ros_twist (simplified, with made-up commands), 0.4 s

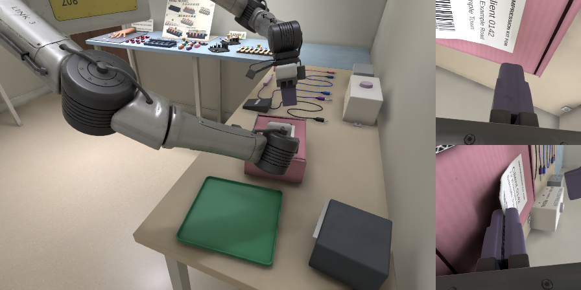R 501 178 95, -36 84 -40, -16 37 92, 0. L 467 297 144, 31 -13 -94, -35 90 -24, 0. Base. Camera 731 -339 464, -53 62 -58, 77 64 -2

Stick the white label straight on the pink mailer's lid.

right_twist: {linear: {x: 0.000, y: 0.000, z: 0.000}, angular: {x: 0.00, y: 0.00, z: 0.00}}
right_gripper: {position: 0.000}
left_twist: {linear: {x: 0.032, y: -0.073, z: -0.109}, angular: {x: 0.00, y: 0.00, z: 0.00}}
left_gripper: {position: 0.000}
cmd_vel: {linear: {x: 0.000, y: 0.000}, angular: {z: 0.000}}
